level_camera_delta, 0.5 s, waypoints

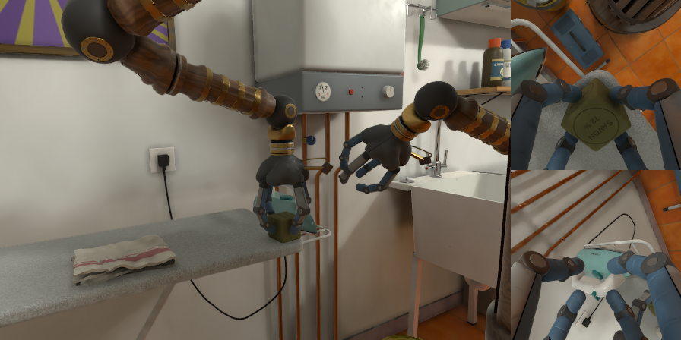R 264 160 871, -42 66 62, -78 9 -62, 50, tips 0 -35 179, 35 0 179, 0 35 179, -35 0 178. L 64 264 789, 0 100 -1, 55 -1 -84, 57, tips 0 38 178, 38 0 178, 0 -38 178, -38 0 178. Camera 1181, -1 15 99, 100 4 0

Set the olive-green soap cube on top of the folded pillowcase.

R500500500500500500501t500500499i499500500m500499500r500500500 L495454498500500500485t500491496i486500495m500513495r513500494
